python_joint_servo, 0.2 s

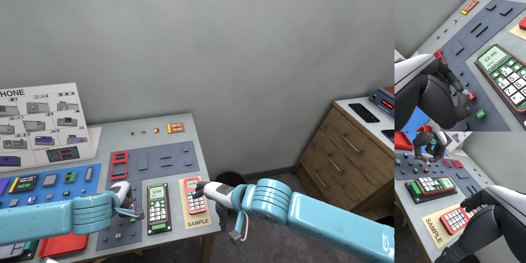R joints 51 25 -83 109 38 -51 33, 349 51 908, -11 14 -98, 57 82 6, 96, tips 15 -12 123, 21 106 124, 4 106 125. L joints 4 62 -48 132 1 -79 95, 311 294 868, -2 -5 -100, -89 -46 4, 0, tips 18 -34 107, 19 -56 108, 7 -44 66. Torso joints 397. Base. Camera 119 22 1456, 68 19 -71, 27 -96 0
right.servo_j([0.892, 0.437, -1.444, 1.898, 0.667, -0.892, 0.578])
right.gripper.move(0.096)
right.move_thumb(0.015, -0.012, 0.123)
right.move_index(0.021, 0.106, 0.124)
right.move_middle(0.004, 0.106, 0.125)
left.servo_j([0.070, 1.077, -0.842, 2.308, 0.024, -1.375, 1.654])
left.gripper.move(0.000)
left.move_thumb(0.018, -0.034, 0.107)
left.move_index(0.019, -0.056, 0.108)
left.move_middle(0.007, -0.044, 0.066)
torso.move(0.397)
base.move(0.000, 0.000, 0.000)

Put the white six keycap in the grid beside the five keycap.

left.servo_j([0.139, 0.957, -0.844, 2.305, 0.073, -1.468, 1.603])
left.move_thumb(0.019, -0.040, 0.104)
left.move_index(0.020, -0.050, 0.105)
left.move_middle(0.007, -0.044, 0.063)
